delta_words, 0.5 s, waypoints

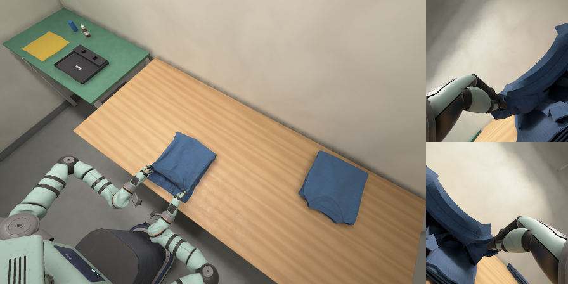R -140 977 175, 44 62 66, 34 -79 51, 0, tips 12 42 104, 18 37 103, 4 47 109. L -319 977 296, 44 61 66, -34 79 -51, 0, tips 10 -43 103, 18 -34 103, 1 -45 108. Base. Camera 1048, 1 90 43, 100 -1 0

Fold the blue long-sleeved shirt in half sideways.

R left 1 down 4 near 4 open 1t503516493i498490495m500484491 L left 3 down 5 near 6 tipaway 0t505487494i498507496m503513493 B500500500
